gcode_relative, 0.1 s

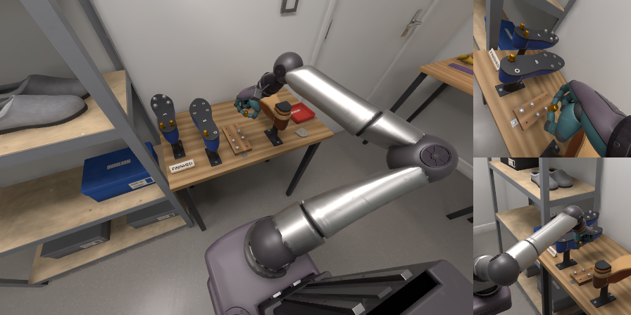R 477 -126 197, 0 0 -100, 88 48 0, 5, tips 18 32 106, 18 60 108, 7 45 62, -10 43 56, -22 41 51. Base. Camera 9 121 627, 56 -25 -79, -40 -91 0

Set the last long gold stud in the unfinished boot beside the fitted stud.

G91 G1 X-0.9 Y21.1 Z0.1 A0.0 B0.0 C0.0 S0.0
